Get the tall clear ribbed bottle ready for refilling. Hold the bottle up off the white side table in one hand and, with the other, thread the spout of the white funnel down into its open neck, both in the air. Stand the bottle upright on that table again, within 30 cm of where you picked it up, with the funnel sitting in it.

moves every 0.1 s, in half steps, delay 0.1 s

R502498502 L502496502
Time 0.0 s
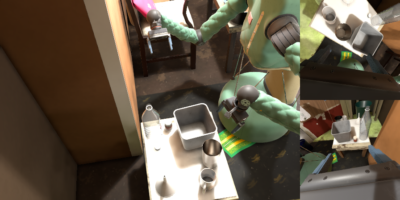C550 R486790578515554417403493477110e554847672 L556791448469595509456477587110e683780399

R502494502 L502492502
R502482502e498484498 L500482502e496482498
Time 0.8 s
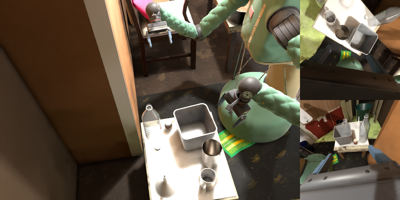C550 R486775578515554417403493477110e552834672 L556776447469595509456477587110e683767399

R502460502e500460498 L502460502e496456498
R500456502e498458498 L500456502e496456498
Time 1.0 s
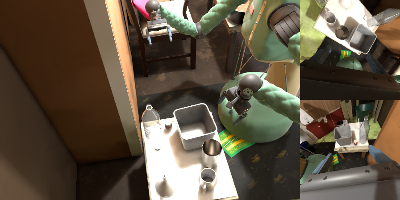C550 R486771578515554417403493477110e552829672 L556772448469595509456477587110e683763399

R500456502e500458498 L500456502e496454498
R502458502e500458498 L502456502e498454498
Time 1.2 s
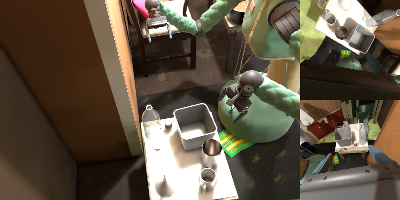C550 R486767578515554417403493477110e552825672 L556767448469595509456477587110e683758399

R502458502e500458498 L502458502e498454498
R502464502e504462498 L502464502e502456500
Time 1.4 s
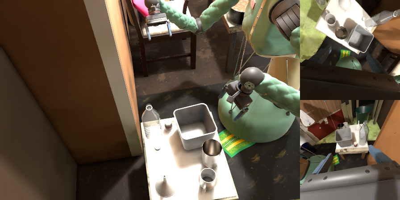C550 R486762578515554417403493477110e553820672 L556763448469595509456477587110e683753399

R502480502e506476498 L502480502e502470500
hold
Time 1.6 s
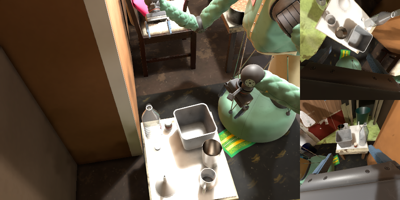C550 R486760578515554417403493477110e554817672 L556761448469595509456477587110e683750399

hold
hold
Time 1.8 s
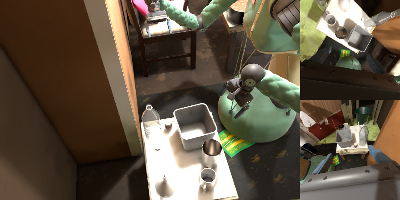C550 R486760578515554417403493477110e554817672 L556761448469595509456477587110e684750399

hold
hold
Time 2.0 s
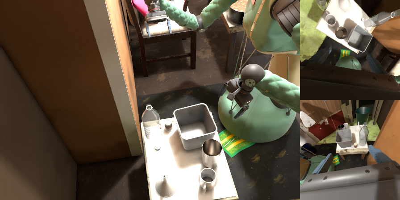C550 R486760578515554417403493477110e554817672 L556761448469595509456477587110e683750399

L502504500
L500516496498500502500
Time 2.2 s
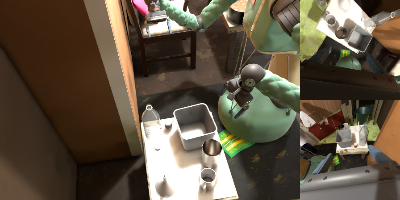C550 R486760578515554417403493477110e554817672 L556761448469595509456477587110e683750399

L496542488496498504500
L492566482494496504500
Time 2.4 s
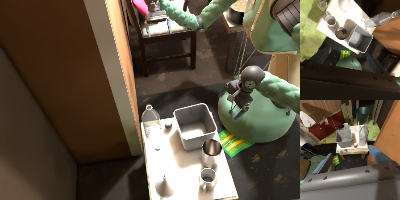C550 R486760578515554417403493477110e554817672 L555766446468594508456478587110e686752401

L484582476492496504500
L476590472490496506500
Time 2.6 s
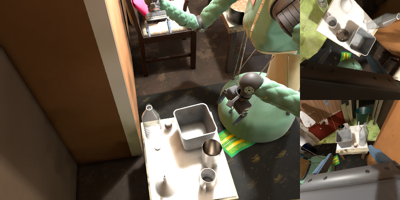C550 R486760578515554417403493477110e554817672 L554773444467594505455479587110e687753402

L468588470490496508500
L460586468490496508482e484490490
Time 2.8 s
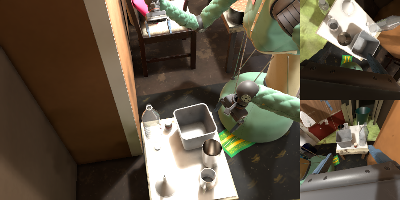C550 R486760578515554417403493477110e554817672 L551783441465594502454481587110e689754403

L450582468488494508500
L444578467488494508465
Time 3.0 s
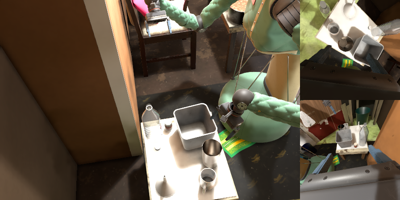C550 R486760578515554417403493477110e554817672 L545795436462592496452484586109e686752401

L436570467488496508500
L430560467490494508471
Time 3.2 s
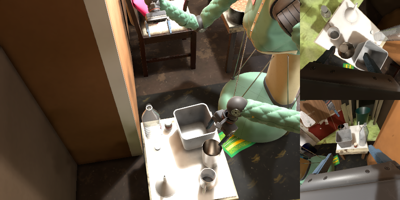C550 R486760578515554417403493477110e554817672 L538804432459591492452486586075e680750398

L430552467490494508500
L434542471490496506500e422478473
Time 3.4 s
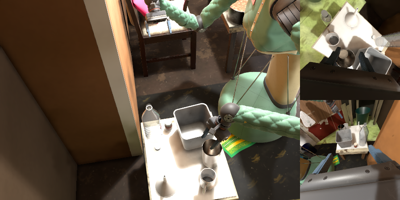C550 R486760578515554417403493477110e554817672 L532809429458590489450488586058e676749396

L438534475490496506482e420468473
L444526479492496506500e430472477
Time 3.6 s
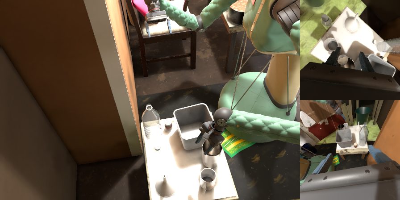C550 R486760578515554417403493477110e554817672 L525814426456589485449490585047e668746393

L452520478492496506500e454524498
L454520480494496506492e474584524
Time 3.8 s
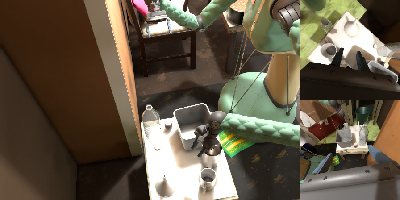C550 R486760578515554417403493477110e554817672 L519817424455587481448492585040e660743391

L444522479492496506500e468604534
L430526475490496508500e454598534
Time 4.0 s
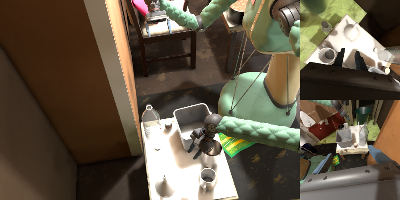C550 R486760578515554417403492477110e554817672 L511821420453585477447493584032e656756394

L420528471488496508500e442594537
L416530469486494510500e438592541
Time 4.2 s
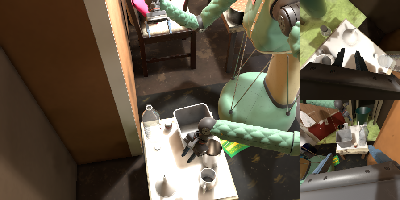C550 R486760578515554417403493477110e554817672 L505824418452584474446494584032e653760396

L422526471486492510500e440582541
L434524473486494510500e446570539
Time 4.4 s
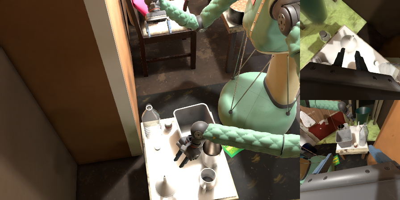C550 R486760578515554417403493477110e554817672 L495827414450581469444497583032e647770400

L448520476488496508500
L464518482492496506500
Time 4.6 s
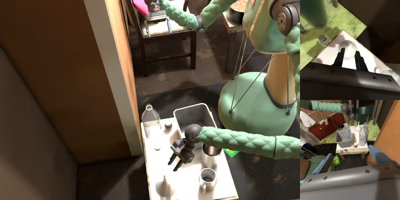C550 R486760578515554417403493477110e554817672 L487831411448577464442499582032e639779405

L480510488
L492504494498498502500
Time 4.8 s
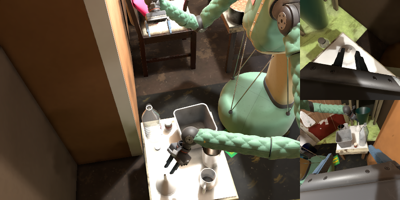C550 R486760578515554417403493477110e554817672 L485833410447576462441500581032e638781406

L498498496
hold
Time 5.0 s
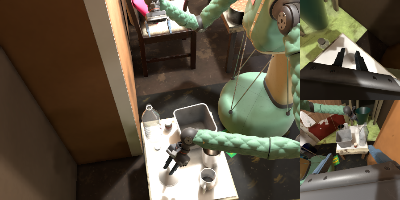C550 R486760578515554417403493477110e554817672 L484833409447575461441500581032e637782407

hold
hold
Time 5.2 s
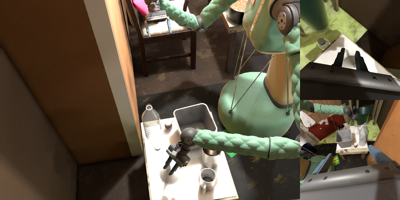C550 R486760578515554417403493477110e554817672 L484833409447575461441500581032e637782407

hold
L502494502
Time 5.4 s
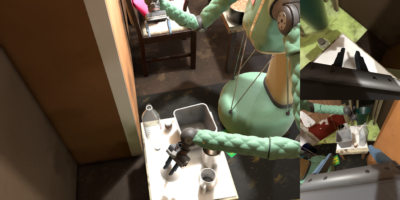C550 R486760578515554417403493477110e554817672 L484833409447575461441500581032e637782407

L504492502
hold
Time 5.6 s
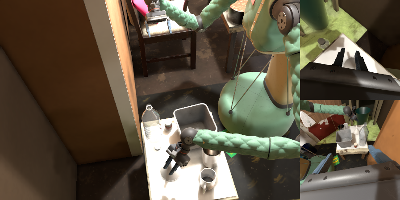C550 R486760578515554417403493477110e554817672 L484833409447575461441500581032e637782407

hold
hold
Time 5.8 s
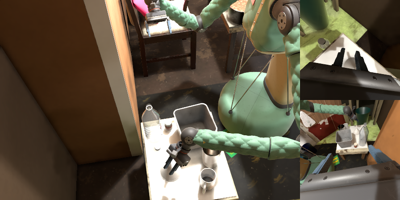C550 R486760578515554417403493477110e554817672 L485833409447575461441500581032e637782407

L502496504500498500500
L504496512500494500500
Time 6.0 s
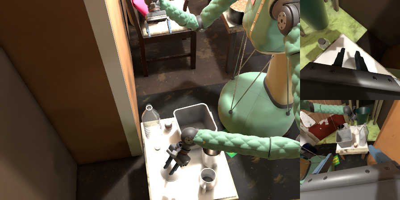C550 R486760578515554417403493477110e554817672 L485833409447575461440500580032e637782407

L506494528500488500500
L510494544502480498500
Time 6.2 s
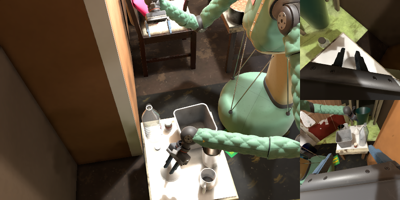C550 R486760578515554417403493477110e554817672 L485833412449576459437500578032e636784408

L513492560502474498500e472556542
L515488566502472498500e468560548
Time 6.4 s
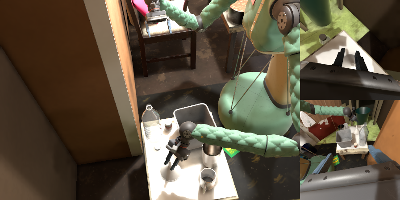C550 R486760578515554417403493477110e554817672 L486832418454576455430500571032e634789412

L517488566502472496500e464556548
L515488558502472496500
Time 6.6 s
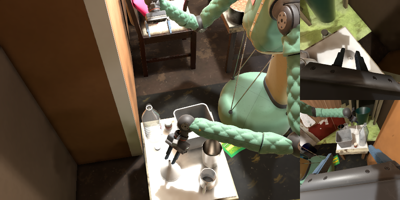C550 R486760578515554417403493477110e554817672 L488831425460577451423500563032e631795417

L510494542502474498500
L506498528502478498500
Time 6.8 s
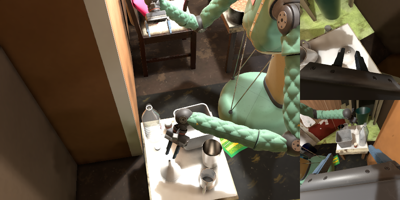C550 R486760578515554417403493477110e553817672 L489831430466578448417500555032e628799421

L502502514502484498500
L500506504502490500500
